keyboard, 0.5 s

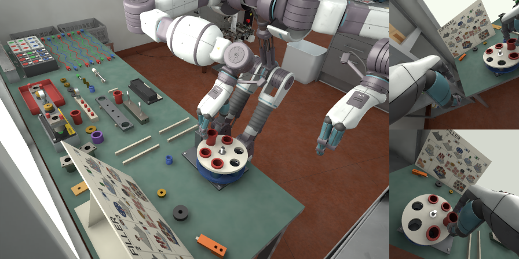R 74 579 641, 1 100 -1, -78 0 -63, 19, tips 22 30 153, 23 84 155, 9 55 78. L 377 484 497, 0 100 -1, 72 0 69, 28, tips 21 -24 153, 22 -92 155, 9 -54 92. Base. Camera 710, 2 67 75, 100 -3 0

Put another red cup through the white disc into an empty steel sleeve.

R> f29 x15
